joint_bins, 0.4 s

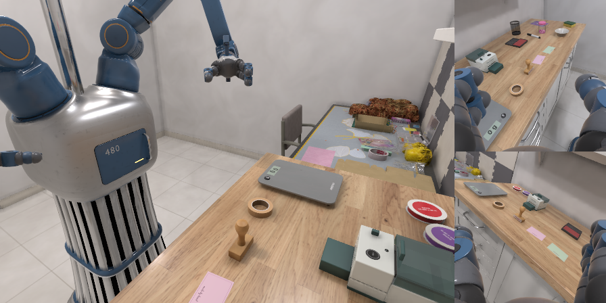R joints 74 37 3 132 72 76 -113, 309 -318 219, 81 58 -7, 57 -76 30, 115, tips 0 -72 116, 15 70 117, -15 70 117. L joints 32 25 -7 125 75 67 -71, 426 211 296, 51 -83 -23, -85 -52 -2, 92, tips 0 58 117, 15 -56 118, -15 -56 118. Torso joints 363. Camera 808 -429 412, -46 77 -43, 86 52 0

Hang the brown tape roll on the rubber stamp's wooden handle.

128 128 128 128 128 128 128 255 128 128 128 128 128 128 128 128 128 91 137 142 134 197 46 118 177 128 127 127 128 128 127 128 128 127 128
